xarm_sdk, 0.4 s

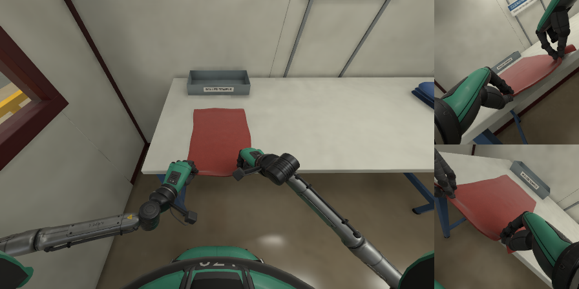R 414 -94 834, 6 12 -99, 96 25 9, 0, tips 14 43 124, 23 52 126, 5 57 124, -10 43 56, -22 42 51. L 406 86 832, 55 -25 -80, -77 21 -60, 0, tips 15 -36 125, 24 -46 124, 6 -49 126, -10 -43 56, -22 -42 51. Base. Head 0 46. Camera 114 0 1340, 64 0 -77, 0 -100 0
right.set_servo_cartesian([414.5, -94.3, 834.3, 174.8, -5.7, 104.8])
right.set_gripper_position(0)
right.move_thumb(14.2, 42.9, 124.3)
right.move_index(23.4, 52.1, 125.9)
right.move_middle(5.1, 56.7, 123.9)
right.move_ring(-10.0, 43.2, 56.0)
right.move_little(-21.9, 41.8, 50.9)
left.set_servo_cartesian([406.1, 85.7, 831.5, -143.0, -4.4, -108.8])
left.set_gripper_position(0)
left.move_thumb(15.2, -36.3, 124.8)
left.move_index(23.8, -46.4, 124.4)
left.move_middle(6.4, -49.4, 126.4)
left.move_ring(-9.9, -42.8, 55.9)
left.move_little(-21.6, -41.6, 50.9)
base.move(0.0, 0.0, 0.0)
head.move(-0.1, 45.8)

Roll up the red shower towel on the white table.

right.set_servo_cartesian([420.6, -94.3, 838.3, 176.1, -6.0, 104.7])
right.move_thumb(21.5, 85.3, 97.4)
right.move_index(17.7, 28.8, 113.8)
right.move_middle(4.8, 38.2, 113.9)
right.move_ring(-10.2, 43.1, 55.7)
right.move_little(-21.5, 41.8, 50.9)
left.set_servo_cartesian([413.2, 86.0, 837.5, -150.7, -5.3, -108.4])
left.move_thumb(22.0, -80.7, 98.1)
left.move_index(16.1, -27.4, 114.3)
left.move_middle(3.2, -25.9, 110.7)
left.move_ring(-10.2, -42.4, 56.0)
left.move_little(-21.2, -41.6, 50.8)
